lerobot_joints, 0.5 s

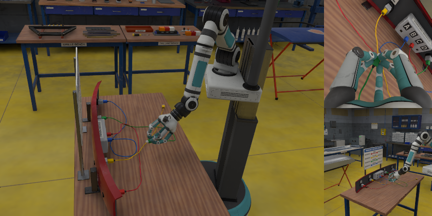R joints -61 41 121 44 -35 92, 429 468 104, 66 37 -66, 28 -93 -24, 18, tips 0 -18 143, 14 -5 141, 9 11 141, -8 18 143, -16 -10 143. Torso joints 786. Base. Camera 345 1569 910, 3 -87 -50, -99 -8 7
{"j1.pos": -61.4, "j2.pos": 41.3, "j3.pos": 120.7, "j4.pos": 44.4, "j5.pos": -34.7, "j6.pos": 91.9, "grip.pos": 11, "thumb_x.pos": 0.0, "thumb_y.pos": -17.7, "thumb_z.pos": 142.7, "index_x.pos": 14.0, "index_y.pos": -4.7, "index_z.pos": 141.4, "middle_x.pos": 8.6, "middle_y.pos": 11.4, "middle_z.pos": 141.2, "ring_x.pos": -7.5, "ring_y.pos": 17.7, "ring_z.pos": 143.1, "little_x.pos": -16.0, "little_y.pos": -9.8, "little_z.pos": 143.3, "t1.pos": 786.2, "forward.pos": 0.0, "left.pos": 0.0, "turn_left.pos": 0.0}

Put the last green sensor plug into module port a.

{"j1.pos": -53.5, "j2.pos": 51.8, "j3.pos": 99.7, "j4.pos": 62.3, "j5.pos": -29.6, "j6.pos": 74.1, "grip.pos": 9, "thumb_x.pos": 0.0, "thumb_y.pos": -17.8, "thumb_z.pos": 142.6, "index_x.pos": 13.9, "index_y.pos": -4.7, "index_z.pos": 141.4, "middle_x.pos": 9.2, "middle_y.pos": 11.9, "middle_z.pos": 141.4, "ring_x.pos": -8.1, "ring_y.pos": 11.1, "ring_z.pos": 141.4, "little_x.pos": -12.8, "little_y.pos": -4.1, "little_z.pos": 141.2, "t1.pos": 786.2, "forward.pos": 0.1, "left.pos": 0.2, "turn_left.pos": 0.0}
